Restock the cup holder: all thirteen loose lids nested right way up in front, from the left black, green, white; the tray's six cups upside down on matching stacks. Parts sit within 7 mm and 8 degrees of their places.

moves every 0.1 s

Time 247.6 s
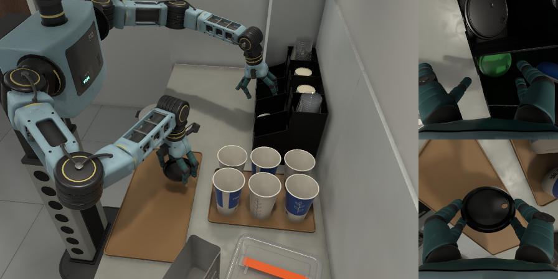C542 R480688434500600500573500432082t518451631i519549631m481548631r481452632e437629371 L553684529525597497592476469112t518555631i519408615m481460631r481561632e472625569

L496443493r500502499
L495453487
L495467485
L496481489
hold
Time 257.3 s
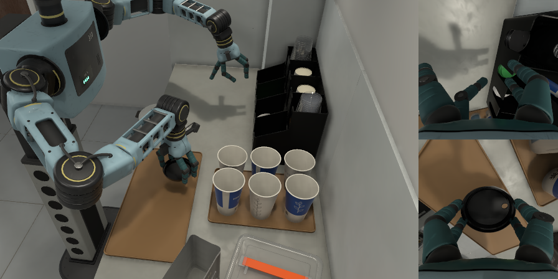C542 R480687434500600500573500432082t518451631i519550631m481548632r481452632e437629371 L530673545531595496595469498112t518540632i519408615m481492631r481540631e453620594

Ri501492500m501492500r501507500 L531472534504513501500
Ri501493500m501492500r501507500 L543481524503508500500
Ri501493501m501492501r501507501 L551491514
Ri501493501m501492501r502507501 L555497507
Ri501493501m501492501r502507501 L556501504
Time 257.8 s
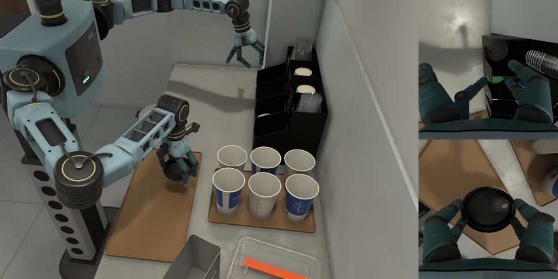C542 R480687434500600500573500432082t518451631i519550631m481548632r481452632e437629371 L547666555528596495595471485112t518540632i519408615m481492631r481540631e461617588

Ri501492501m501492500r502507500 L547510502
Ri501492501m501492500r502507500 L533524501
Ri501493501m501492500r502507500 L518538500
Ri501493501m501492501r502507501 L508547500
Ri502493501m501492501r502507501 L502550500
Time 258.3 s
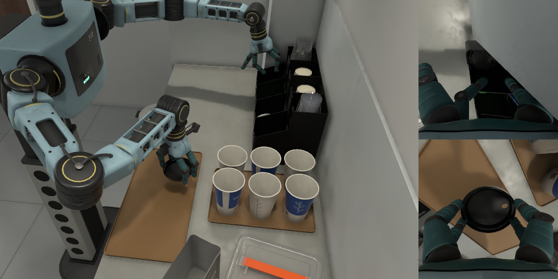C542 R480687434500600500573500432082t518451631i519550632m481548631r481452632e437629371 L560675555528596496595471485112t518540632i519408615m481492631r481540631e470621576

Ri502492501m502492501r502507501 L500551500
Ri501492500m501492500r502507500 L499546499
Ri501493500m501492500r502507500 L498537499
Ri501493500m501492500r502507500 L498527499
Ri502493501m502492501r502507501 L498518499
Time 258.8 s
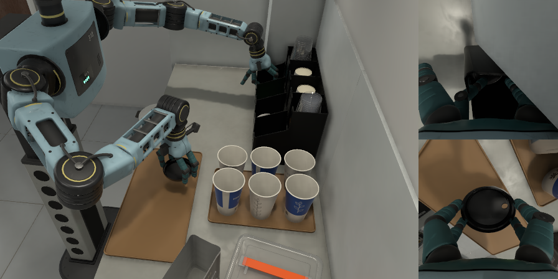C542 R480687434500600500573500432082t518451631i519549631m481548631r481452632e437629371 L561693555529596496594471485112t518540632i519408615m481492631r481540631e470627572

Ri502493501m502492501r502507501 L497512500
Ri502493501m502492501r502507501 L497507499
Ri502492500m502492500r502507500 L497504500
Ri502492500m502492500r502507500 L497503500
Ri502493500m502492500r502507500 L496502500
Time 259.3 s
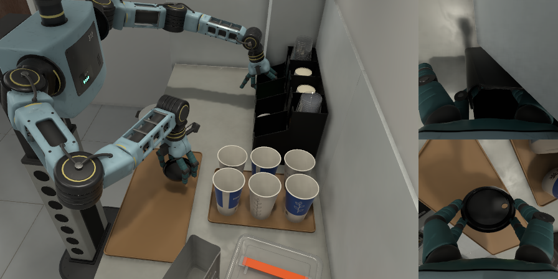C542 R480687434500600500573500432082t518451631i519549631m481548632r481452632e437629371 L560696556529596496594470485112t518540632i519408615m481492631r481540631e470629572

Ri502493501m502492501r502507501 L496502499
Ri502493501m502492501r502507501 L496501499
Ri502493501m502492501r502507501 Lm500499501
Ri502493501m502492500r502507500 Lm500498502
Ri502492501m502492500r502507500 Lm500496503
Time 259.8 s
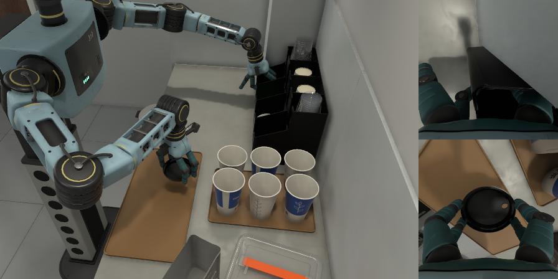C542 R480687434500600500573500432082t518451631i519550631m481548632r481452632e437629371 L560697555529596496594470485112t518540632i519408615m481494630r481540631e469629573

Ri502492501m502492500r502507500 Lm500494503
Ri502493501m502492501r502506501 Lm500492503
Ri502493501m502492501r502507501 L499499500m500490503
Ri502493501m502492501r502507501 L498490501m500488502
Ri502493500m501492500r502507500 L498479501500500501500m500487502
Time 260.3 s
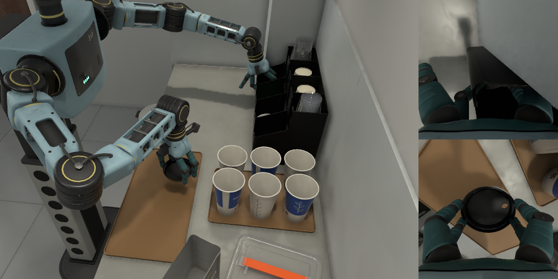C542 R480688434500600500573500432082t518451631i519550632m481548632r481452632e437629371 L560696556529596496594471485112t518540632i519408615m481487632r481540631e469629573

Ri502492500m501492500r502507500 L498461501
Ri502493500m501492500r502507500 L498446500m500503499
Ri502493501m501492501r502507501 L497437498m500508498
Ri502493501m501492501r502507501 L495435496m500509498
Ri502493501m501492501r502507501 L488446489m500506499
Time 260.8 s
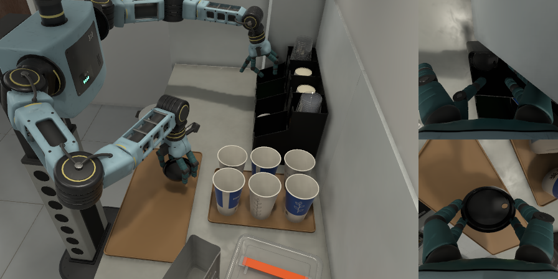C542 R480687434500600500573500431082t518451631i519550631m481548632r481452632e437629371 L559674555529596496595471486112t518540632i519408615m481489631r481540631e469621577

Ri502493501m501492501r502507501 L482461483
Ri502493500m501492500r502507500 L483477484
Ri502493500m501492500r502507500
Ri502493500m501492500r502506500
Ri502493501m501492501r502506501
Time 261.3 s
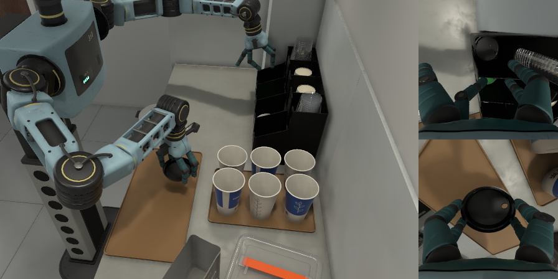C542 R480687434500600500573500432082t518451631i519549631m481548631r481452632e437629371 L554667551529596496595471486112t518540632i519408615m481491631r481540631e467618580

Ri502493501m501492501r502507501 L499499499500500500500
Ri502493501m501492501r502507501
Ri502493501m501492500r502507500
Ri502493501m501492500r502507500
Ri502493501m501492500r502506500
Ri502492501m501492501r502506501
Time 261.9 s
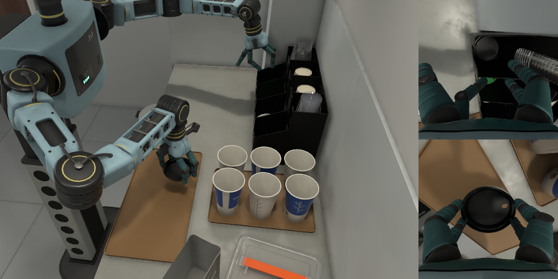C542 R480687434500600500573500432082t518451631i519550631m481548631r481452632e437629371 L554667551529596496595471486112t518540632i519408615m481492631r481540631e467618580

Ri502493501m501492501r502507501
Ri502493501m501492501r502507501
Ri502493500m501492500r502507500 Lt500515500m500492499r500511500
Ri502493500m501492500r502507500 Lm500490500r500509500
Ri502493500m501492500r502506500 Lm500489500r500509500
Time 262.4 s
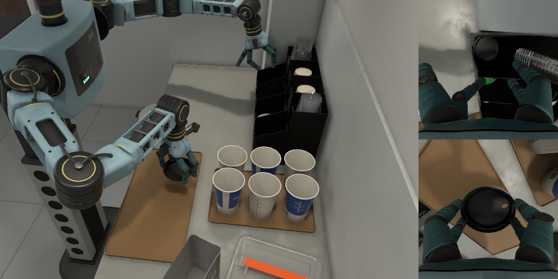C542 R480687434500600500573500432082t518451631i519549631m481548631r481452632e437629371 L555667551529596496595471486112t518552632i519408615m481486631r481547631e467618580

Ri502493501m501492501r502506501 Lm500487501r500507500
Ri502493501m501492501r502507501 Lm500487501
Ri502493501m501492501r502507501 Lm500487500r500505500
Ri502493500m501492500r502507500 Lm500487499r500505500
Ri502493500m501492500r502507500 Lm500488499r500505500
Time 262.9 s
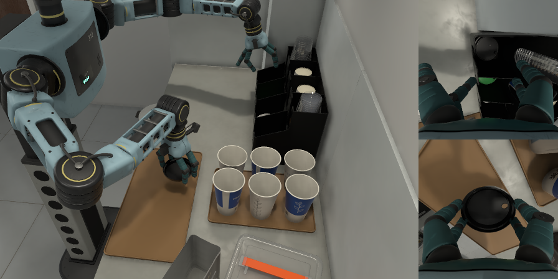C542 R480687434500600500573500432082t518451631i519550631m481548632r481452632e437629371 L555667551529596496595471486112t518555632i519408615m481468632r481555632e467618580

Ri502493500m501492500r502506500 Lr500505500
Ri502493501m501492501r502506501 Lr500505500
Ri502493501m501492501r502507501 Lr500505499
Ri502493501m501492501r502507501
Ri502493501m501492500r502507500 Lr500502500
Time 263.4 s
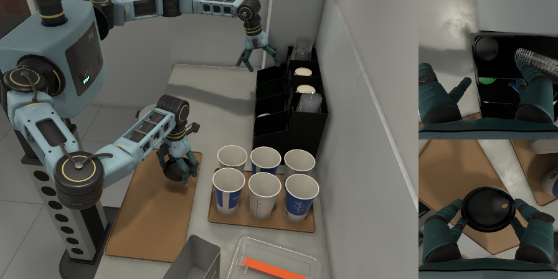C542 R480687434500600500573500432082t518451631i519550631m481548632r481452632e437629371 L555667551529596496595471486112t518555632i519408615m481460631r481562631e467618580

Ri502493501m501492500r502507500
R500498501502501500500i502492501m501492500r502506500 L495498500
R504491510511506499500i502492501m501492501r502506501 L480495501
R508482520522513499500i502493501m501492501r502506501 L463491500498500500500
R511474530532519499500i502493501m501492501r502507501 L449487491489501502500
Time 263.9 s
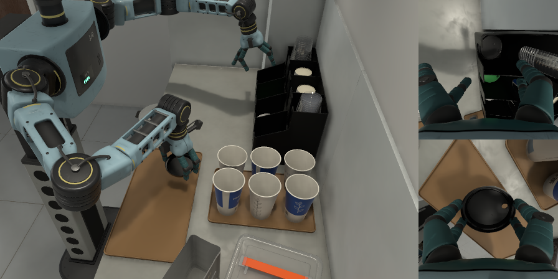C542 R482684438501599514567509426082t518451631i519549632m481548632r481452632e435629370 L548665551529596495594470486112t518555632i519408615m481460631r481563631e464618584

R513470536539523501500i502493500m501492500r502507500 L442486479477503504500
R516467538542524503500i502493500m501492500r502507500 L443487465465504507500
R517467539544523506500i501493500m501492500r502507500 L447488454457505509500
R518467539545522508500i501493501m501492501r502506501 L451489447453506511500e470504520
R518467539546521511500i501493501m501492501r502506501 L453490443451507512500e475506515
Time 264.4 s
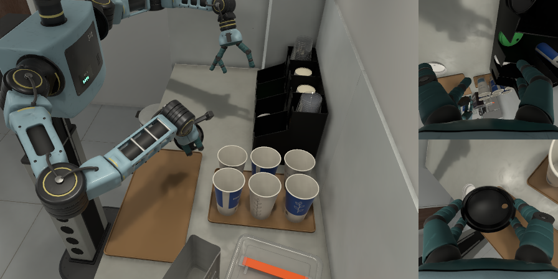C542 R488671455507576564541556428082t518451631i519549631m481548631r481452632e429633367 L527661534519584449597475494112t518555632i519408615m481460631r481563631e449619597

R518467539546519513500i501493501m501492501r502507501 L453490442450508514500e481509510
R518467540546516515500i501493500m501492500r502507500 L453490443450508515500
R518468541547514517500i501493500m501492500r502507500 L453489443450509516500
R518469540546511518500i501493500m501492500r502506500 L455490443451509516500
R517472537543508518500i501493501m501492501r502506501 L457492442452510516500
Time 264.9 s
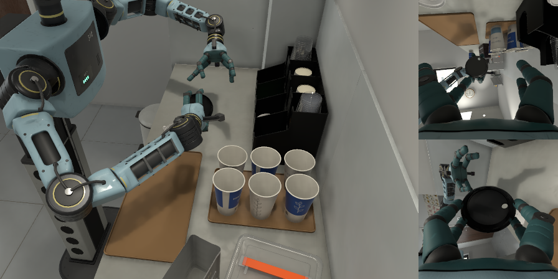C542 R496657472511527596513595472082t518451631i519549631m481548631r481452632e428645372 L507656510497535407599491493112t518555632i519408615m481460631r481563631e443624599

R515475532538506516500i501493501m501492501r502506501 L460493442455510515500
R510483522527504511500i501493501m501492501r502507501 L469495445467508511500
Ri501493501m501492500r502507500 L478496450
Ri501493501m501492500r502507500 L486497458
Ri501493501m501492500r502506500 L490498466
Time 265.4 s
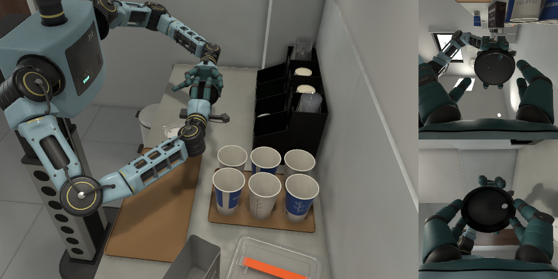C542 R499652479513501599500600499082t518451631i519550631m481548631r481452632e429656381 L498654491486501401599500486112t518555632i519408615m481460631r481563631e447636593

Ri501493501m501492501r502506501 L494499478
Ri501493501m501492501r502506501
Ri501493501m501492501r502507501
Ri501493500m501492500r502507500 Lt501501499
Ri501493500m501492500r502507500 L498499499
Ri501493500m501492500r502506500 Lt501500499
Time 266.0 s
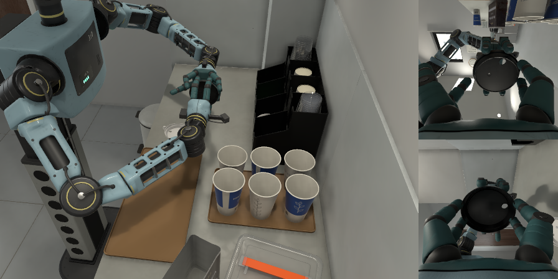C542 R499652480514500599500600500082t518451631i519549631m481548631r481452632e428656382 L496654485486500401599500486112t519556631i519408615m481460631r481563631e449638591

Ri501493501m501492501r502506501
Ri501493501m501492501r502506501
Ri501493501m501492501r502507501 Lt499500501
Ri501493500m501492500r502507500
R499499500i501493500m501492500r502507500
Ri501493501m501492500r502506500 Lt500499500r500499499
Ri501493501m501492501r502506501
Ri501493501m501492501r502507501 L500499499t500498500r500498500
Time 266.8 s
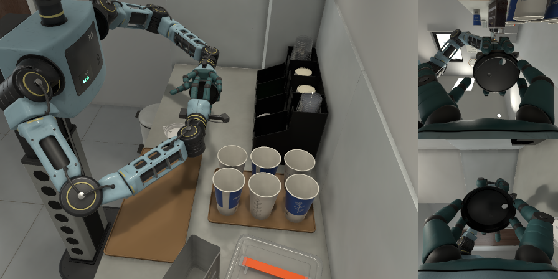C542 R499651480514500599500600500082t518451631i519549631m481548631r481452632e429656382 L496654485486500401599500486112t519556631i519408615m481460631r481563630e449638591

Ri501493501m501492501r502507501
Ri501493500m501492500r502507500 L500499499r500499501
Ri501493501m501492500r502507500 Lr500500501
Ri501493501m501492500r502506500 Lt499500500
Ri501493501m501492501r502506501 Lt500501500r500501500
Ri501493501m501492501r502506501 Lt500502500
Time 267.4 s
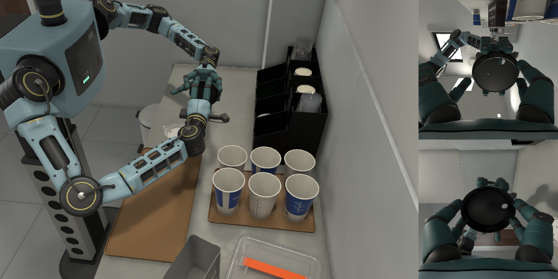C542 R500651480514500599500600500082t518451631i519549632m481548632r481452632e429656382 L497654485486500401599500486112t518556631i519408615m481460631r481563631e449638591

Ri501493501m501492501r502507501
Ri501493500m501492500r502507500
Ri501493500m501492500r502507500 Lt500499500
Ri501493500m501492500r502506500
Ri501493501m501492501r502506501
Ri501493501m501492501r502506501
Ri501493501m501492501r502507501
Ri501493501m501492500r502507500
Ri501493500m501492500r502507500
Ri501493500m501492500r502506500 Lt500496500m500512500r500497500
Ri501493501m501492501r502506501 Lt500493500m500513500
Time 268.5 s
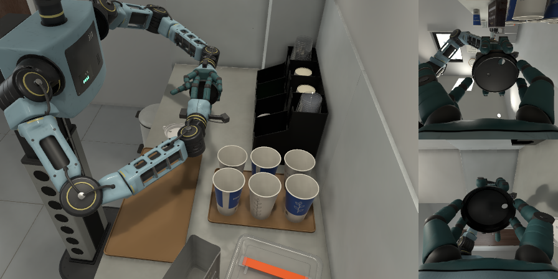C542 R500651480514500599500600500082t518451631i519549631m481548631r481452632e429656382 L497654485486500401599500486112t518555631i519408615m481462631r481563631e449638591

Ri501493501m501492501r502506501 Lt500492500
Ri501493501m501492501r503507501 Lt501492500m500508500r500498500
Ri501493500m501492500r503507500 Lm500513499r500497500
Ri501493500m501492500r503507500 Lt500494501
Ri501493500m501492500r503507500 Lt499496502r500496501
Ri501493501m501493501r503507501 Lt498497502
Ri501493501m501493501r503507501 Lt497497503r500495502
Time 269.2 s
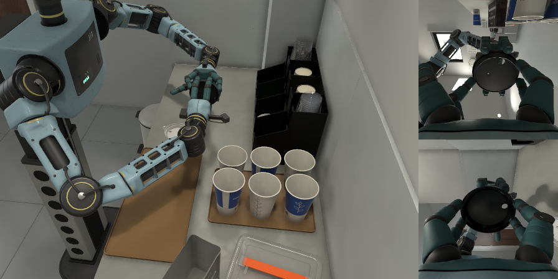C542 R500651479514500599500600500082t519451631i519549631m481548631r481452632e429656382 L497654485486500401599500486112t519553631i519408615m481469632r481561631e449638591

Ri501493501m501492501r503507501 Lt497497502
Ri501493501m501492501r503507501
Ri501493501m501492500r503507500
Ri501493501m501493500r503507500
Ri501493500m501493500r503507500
Ri501494501m501493501r502506501
Rt500502500i501497500m501497500r501503500
Rt500499500i500501500m500501500r500499500
Rt500497500i500503500m500503500r500497500
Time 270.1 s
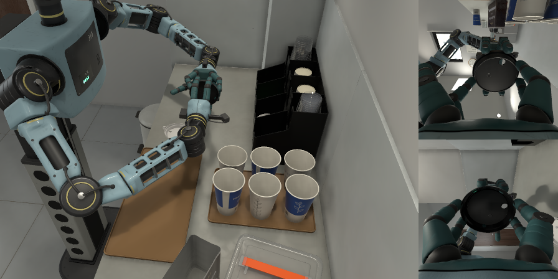C542 R500651479514500599500600500084t519449631i519550631m481549631r481451632e428656382 L497654485486500401599500486112t517554633i519408615m481469632r481561631e449638591

Rt500496500i500505500m500505500r500496500
Rt500495500i500506500m500506500r500494500
Ri500504500m500505500
Rt500498500
hold
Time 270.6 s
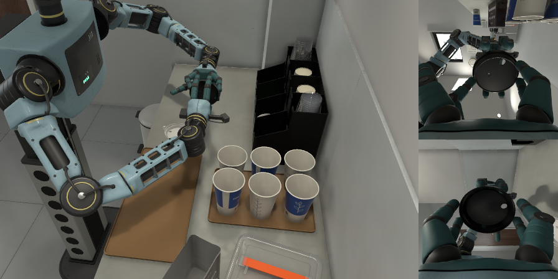C542 R500651480514500599500600500096t519444631i519556631m481555632r481444632e429656382 L497654485486500401599500486112t517554633i519408615m481470632r481561631e449638591

hold
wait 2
R497499484t500498500i500503499m500503499r500498499
R494499469
R492501461498500502500i500502500m500502500
R490503466495500504500m500501500r500499500 L498499501
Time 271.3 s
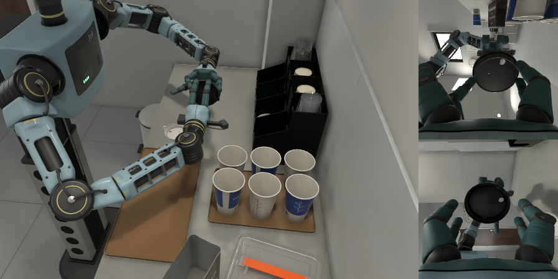C542 R498652471514501599499600499100t519442631i519558631m481558631r481442631e425655378 L497654485486500401599500486112t517554633i519408615m481470632r481561631e449638591

R489507482490500508500 L500499511
R489511498486500511500 L503500522501499500500
R489514509483501514500 L509501531506497498500
R488515514481502515500 L514502535512496495500
R488515515481503515500 L517502535518495493500
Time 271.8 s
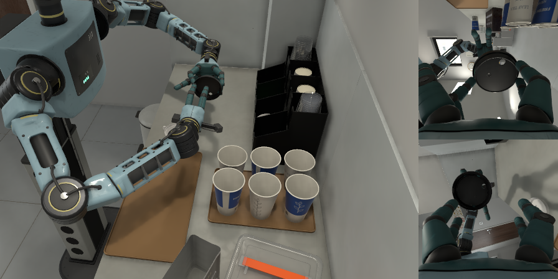C542 R494657471513524596482596479100t519442631i519558631m481558631r481442631e425647372 L500654495489508401599498489112t517554633i519408615m481470632r481561631e446635594

R488515514481504515500 L519502534521494493500
R488515514481504514500 L520502534522494493500
R488514515480505514500 L521503534522494493500
R488515515480506514500 L521503534523495492500
R488515516480507514500 L521503533523495492500
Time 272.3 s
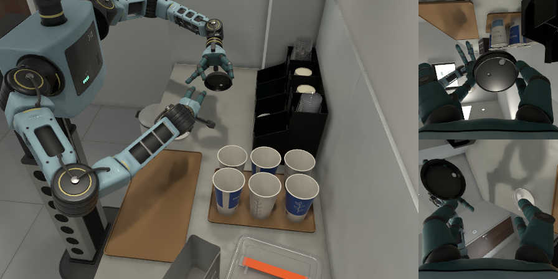C542 R490663477512548587464584459100t519442631i519558631m481558631r481442631e433637371 L508656507498535406599491495112t517554633i519408615m481470632r481561631e444626599

R488515515480508513500 L520503533523495493500
R488515515480508513500 L520503533523495493500
R488515515480509512500 L520503533523495493500
R488515516480509512500e529484523 L521503533523495493500
R488515516480510511500 L521503532523496493500
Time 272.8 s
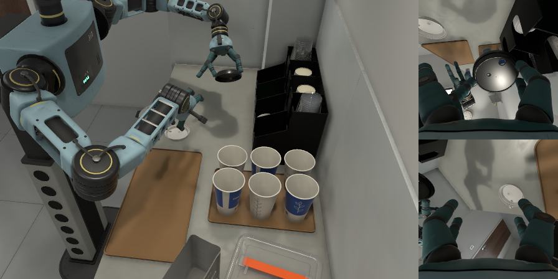C542 R485671484509573567443559443100t519442631i519558631m481558631r481442631e443631377 L518659523510564424598482497112t517554633i519408615m481470632r481561631e444621600

R488515516480510511500 L521503532523496493500
R488515516480511510500 L520503532524496494500
R488515515480511509500 L520503532524496494500
R488515515480511509500 L520503532524497494500
R488515515479512508500 L520503531524497494500
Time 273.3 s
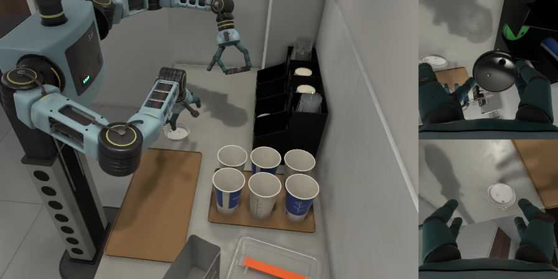C542 R481678490506590544427534440100t519442631i519558631m481558631r481442631e454627391 L527661537519584449597475494112t517554633i519408615m481470632r481561631e447619598

R488515516479512507500 L520504531524497494500
R488516516479512506500 L520504531524497495500
R488516517480512505500 L520504531524497495500
R488516517480513505500 L520504530524497496500
R488516517480513504500 L520505529524497496500
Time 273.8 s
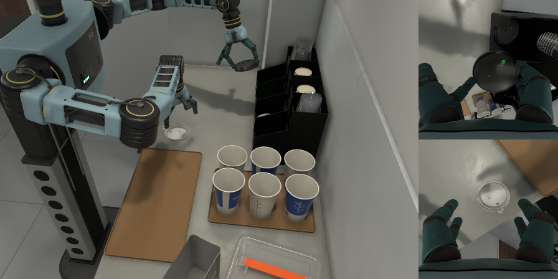C542 R477685495502598518416512447100t519442631i519558631m481558631r481442631e462624410 L535663549526594476595471490112t517554633i519408615m481470632r481561631e452618595

R488515515480512504500 L518504527522498496500
R491510511486509502500 L513502519516499497500
L506501510
hold
R498500499
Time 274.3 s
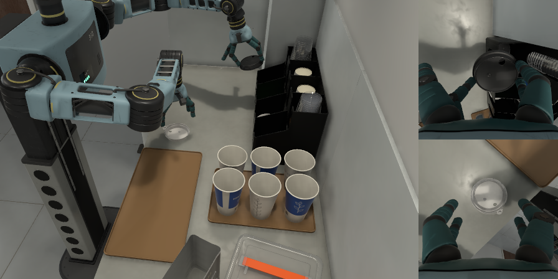C542 R474689499500600500410500456100t519442631i519558631m481558631r481442631e463624424 L540664557529596495594470485112t517554633i519408615m481470632r481561631e455617593

L498499498501500500500
hold
hold
hold
hold
hold
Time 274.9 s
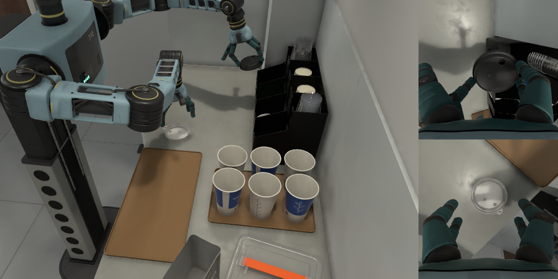C542 R474689499500600500410500456100t519442631i519558631m481558631r481442631e463624424 L540664557529596496594471485112t517554633i519408615m481470632r481561631e455617593

R498499498 L499499497
hold
hold
hold
R499514497500501500500t500501500i500499500m500499500r500501500 L512502498e510499491
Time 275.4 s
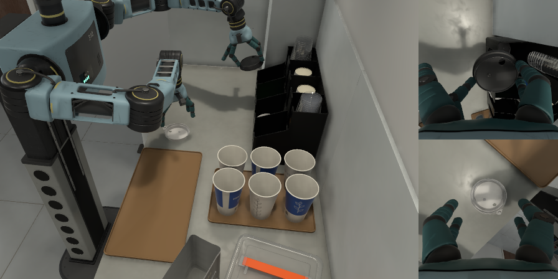C542 R474689499500600500410500456100t519442631i519558631m481558631r481442631e463624424 L541664557529596496594471485112t517554633i519408615m481470632r481561631e455618592

R499527495499503500500t500505501i500494501m500493501r500507501 L526505496e522501480
R499537495t500501500i500499500m500499500r500501500 L540508495e531502469
R500539496500502500500t500504501i500495501m500494501r500506501 L546511494e534504462
R499534497t500499500i500501500m500502500r500499500 L541520495e530506463
R498527498 L531531496
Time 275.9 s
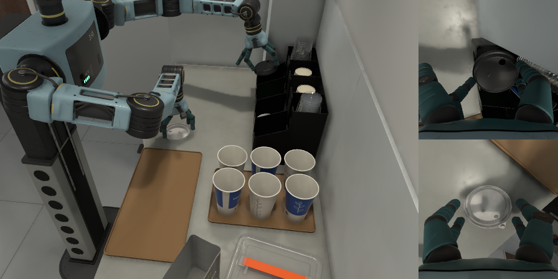C542 R474703498500600500409500458093t519445632i519555632m481554632r481446632e462630424 L556670555528596495595472485112t517554633i519408615m481470632r481561631e466618581

R498516499i500502499 L518541497
L508547499501499499500
L503548499501499503500
L501545499502500506500
R499500499 L501537499502500507500
